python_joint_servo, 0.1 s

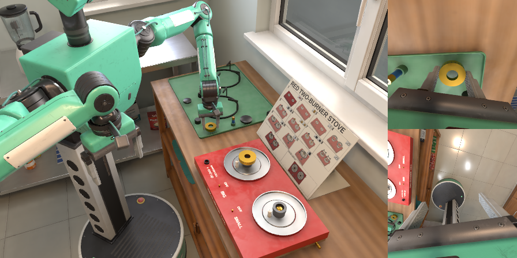R joints 117 65 -88 123 -65 106 -101, 422 -300 482, -1 0 -100, -30 -95 0, 110. L joints 52 83 -101 128 51 -57 3, 303 396 33, 0 0 -100, -82 -58 0, 54. Torso joints 757. Base. Camera 876 -677 1055, -40 65 -65, 87 49 -6
right.servo_j([2.047, 1.136, -1.532, 2.148, -1.129, 1.844, -1.757])
right.gripper.move(0.110)
left.servo_j([0.909, 1.448, -1.759, 2.240, 0.896, -0.998, 0.053])
left.gripper.move(0.054)
torso.move(0.757)
base.move(0.000, 0.000, 0.000)

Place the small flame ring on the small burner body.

left.servo_j([0.926, 1.473, -1.742, 2.269, 0.925, -1.022, 0.036])
left.gripper.move(0.043)
